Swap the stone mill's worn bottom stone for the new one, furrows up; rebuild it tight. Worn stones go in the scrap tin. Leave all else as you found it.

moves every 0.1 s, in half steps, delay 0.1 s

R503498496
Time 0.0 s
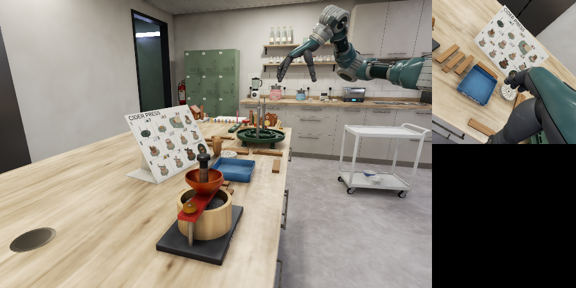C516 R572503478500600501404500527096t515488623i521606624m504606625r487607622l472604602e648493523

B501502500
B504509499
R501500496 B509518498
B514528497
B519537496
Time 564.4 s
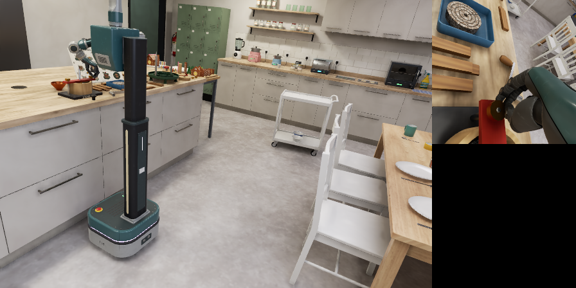C523 R286613775501600497583501556000t505553616i523562626m506562625r490542560l478541555e339538778

Rt506466508i500512500m500512500r500499505l500499504
Rt507464509i500512500m500511500l501499503
Rt509458509r500500502l500500502
Rt512453509m500503500r500500501
Rt515448507
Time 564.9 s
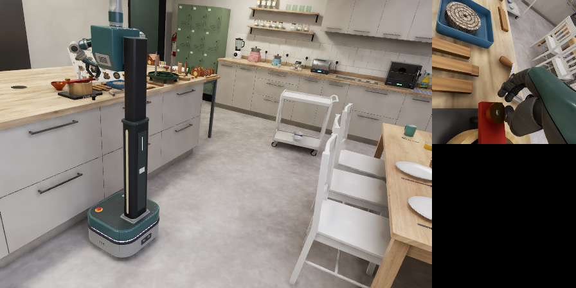C523 R287613776501600497583501556011t504549616i524575626m506575626r490541565l479539559e339538778

R476496493t518444506
Rt520442504
R468500492500500502500t522444503
hold
Rt522445501
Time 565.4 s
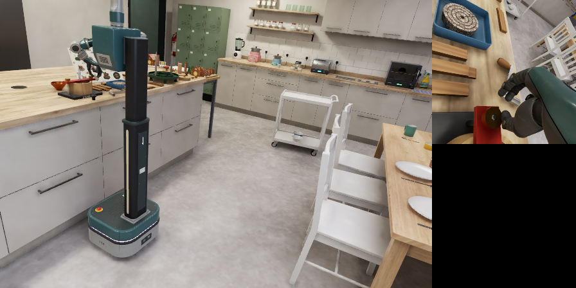C523 R289612777502600497583500556021t506540619i524576626m506576626r490540566l478539559e340538778

Rt521445501
Rt519444501
Rt518444501
Rt517445501
Rt517446502
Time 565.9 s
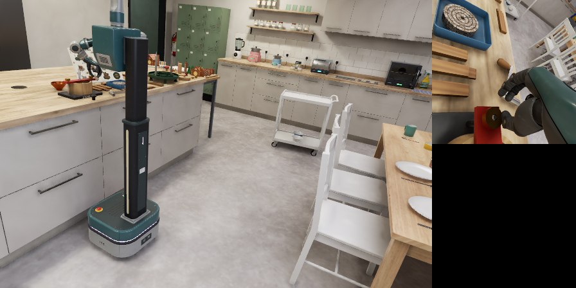C523 R288612777502600497583500557020t504540620i524576626m506576626r490540566l478539559e339538778

Rt516446502
Rt516447502
Rt517448502
hold
R469502487500494504500t517449503
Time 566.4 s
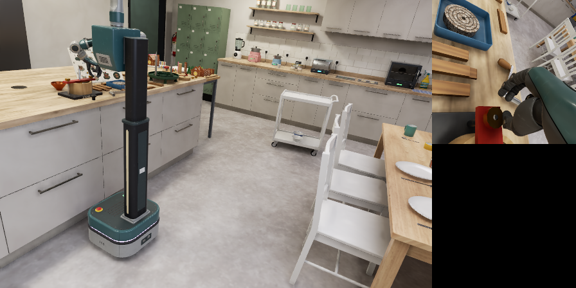C523 R288612777502600497582500557019t503541619i524576626m506576626r490540566l478539559e339538778

R469504488500456504500t517450503
R468504490498414504500t517451503e523476513
R473504489498388502500e543468522
R477504487498382502500t517453503e557470527
R479506483498380502500t516456502e569476529
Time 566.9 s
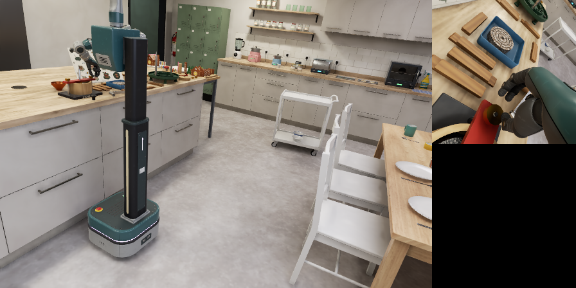C523 R287611778502600498536501593025t504536621i524576626m506576626r490540566l478539559e345533781

R481510481498380500500t517461502e577488530
R496504494500382500500t505502500e593488530
R510498500498382500500t498518502
R514498501498382502500t497519501e617512528
R508498500500384502500t496512500
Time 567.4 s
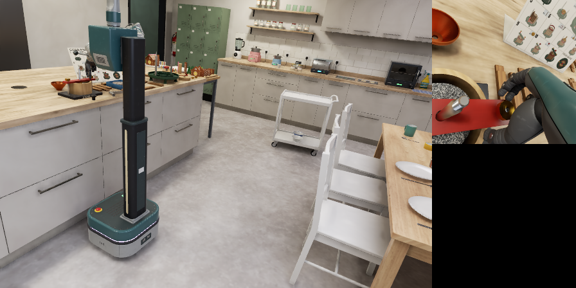C523 R283613775504600499438503578052t518509625i524576626m506576625r490540566l478539559e363529788

R502500500500398502500
R498500498500412502500
R500500498500422502500t499501500e524482499
R502498498500430502500
R502496500500438502500e508494500
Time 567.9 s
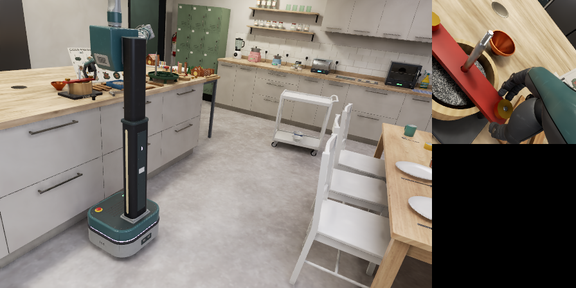C523 R284613776502600502400502509044t515517625i523577626m506576626r490540566l478539559e380530790

R502498498500442500500i500498500e506520502
R502500496500444500500e508542504
R500498496500438502500e504556504
R502498496498430502500
R502498496498424502500
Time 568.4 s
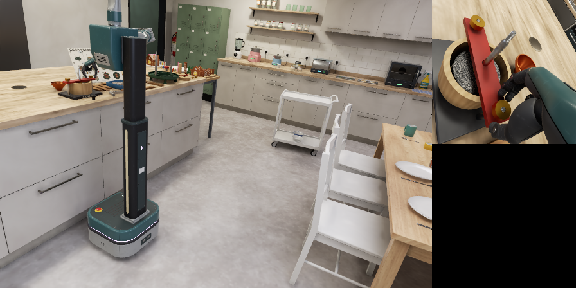C523 R284613776500600503412502453043t515517625i523576626m506576626r490540566l478539559e381537791

R500496496498412502500
R500496498500398502500e440560491
R500496498498410502500
R502500498498450502500
hold
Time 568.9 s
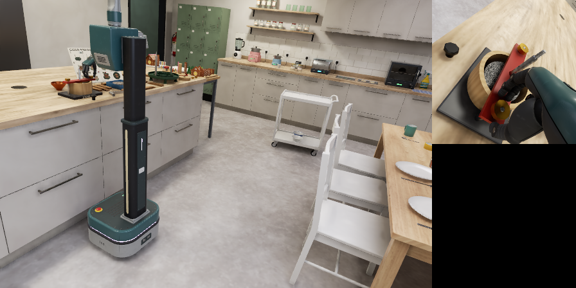C523 R284612776498600501460500408043t515517625i523576626m506576626r490540566l478539559e371546789

R504498496502498500500
hold
hold
Rt500506500i500494500m500494500
Rt500512500i500489500m500489500
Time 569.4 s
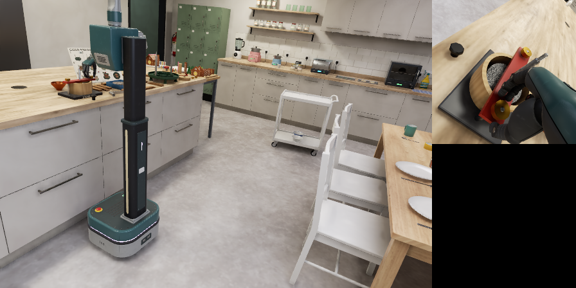C523 R284612776498600502463501407043t515517625i523575626m506576626r490540566l478539559e370547789

Rt500506499i500497499m500497499
Rt502521494i499490497m500490496r500500498l501500498
Rt500499500i500497500m500496500r500500501l501500500
Rt501516496i499491499m500491498r500500499l500500499
Rt503532487i498484495m499485494r500500497l500501498
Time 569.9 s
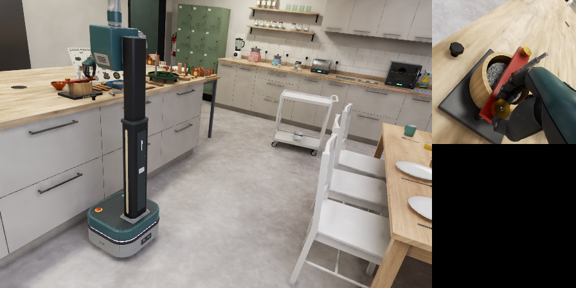C523 R284612776498600502462501407026t515526624i523567625m506567625r490540565l479539559e370547789

Rt506545478i497479492m499480490r500500497l500500497
Rt505541481i498481493m499483492r500500497l501501497
Rr500500497l501501498
Rt505536485i498482494m500484494l501501498
Rt504530488i497486495m501487495r500500497l500500498
